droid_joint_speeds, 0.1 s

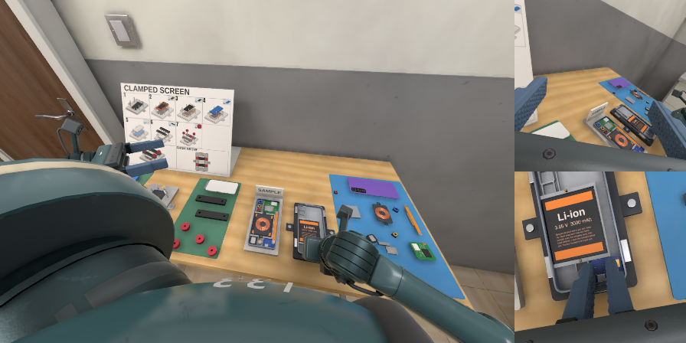R joints 49 19 -81 120 -151 93 66, 362 22 32, 40 18 -90, 40 -92 0, 13. L joints -39 20 74 125 126 -73 132, 258 431 250, 87 -49 -7, -48 -86 17, 110. Torso joints 432. Base. Camera 98 45 513, 61 40 -68, 55 -84 0

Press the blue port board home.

[0.07, -0.07, 0.09, -0.04, 0.17, 0.11, -0.04, 0.90, 0.00, 0.00, 0.00, 0.00, 0.00, 0.00, 0.00, 0.00, 0.000, 0.000, 0.000, 0.00]
